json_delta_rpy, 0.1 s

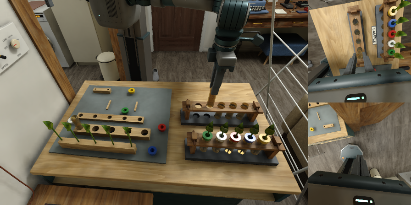R 373 -141 1260, 0 0 -100, 0 -100 0, 2. L 469 720 1058, 0 1 -100, 94 34 0, 25. Base. Camera 998 744 1485, -62 -33 -71, -43 90 -5

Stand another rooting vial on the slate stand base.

{"right": {"grip": 0.05}, "left": {"position": {"x": -0.1, "y": 0.0, "z": -7.7}, "grip": 0.01}}
